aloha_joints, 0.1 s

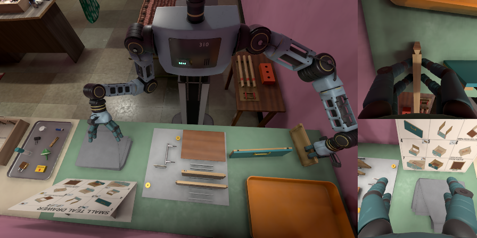R joints -5 2 40 133 31 -97 60, 411 -399 260, 64 5 -77, 9 -100 0, 112, tips 19 -66 131, 19 66 131, -19 66 131, -19 -66 131. L joints 25 72 -44 57 85 -66 74, 379 622 97, 0 0 -100, 10 -100 0, 10, tips 19 12 131, 19 -14 131, -19 -14 131, -19 12 131. Torso joints 820. Base. Camera 660 11 947, -47 -9 -88, -8 99 -6
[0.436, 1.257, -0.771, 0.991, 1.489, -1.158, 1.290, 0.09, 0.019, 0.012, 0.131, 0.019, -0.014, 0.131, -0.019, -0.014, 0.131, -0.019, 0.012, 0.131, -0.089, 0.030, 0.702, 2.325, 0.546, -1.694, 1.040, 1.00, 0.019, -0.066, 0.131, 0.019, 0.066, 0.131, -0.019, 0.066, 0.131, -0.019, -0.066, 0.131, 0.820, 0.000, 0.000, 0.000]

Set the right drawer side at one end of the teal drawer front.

[0.435, 1.263, -0.770, 0.998, 1.491, -1.159, 1.293, 0.00, 0.019, -0.016, 0.115, 0.019, 0.025, 0.104, -0.019, 0.024, 0.105, -0.019, -0.025, 0.105, -0.089, 0.029, 0.704, 2.325, 0.547, -1.694, 1.039, 1.00, 0.019, -0.066, 0.131, 0.019, 0.066, 0.131, -0.019, 0.066, 0.131, -0.019, -0.066, 0.131, 0.820, 0.000, 0.000, 0.000]
